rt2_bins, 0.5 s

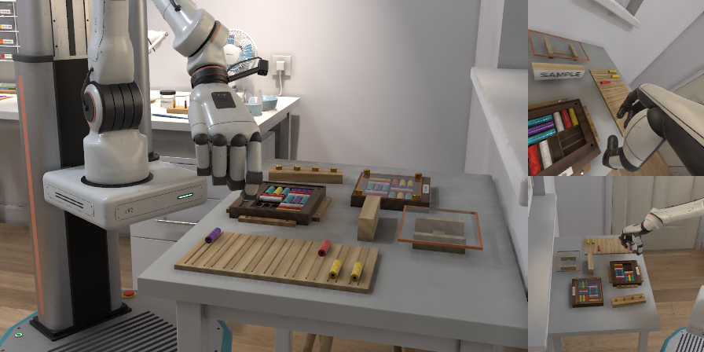R 587 -91 54, 0 2 -100, 91 -41 -1, 26, tips 24 33 154, 24 100 157, 9 62 106, -14 57 94, -30 55 84. Base. Camera 1339 -787 377, -68 68 -27, 71 71 1

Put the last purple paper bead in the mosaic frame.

0 143 88 123 128 129 58 205 128 128 128 128 128 128 128 128 128 128 128 128 128 128 128 128 128 128
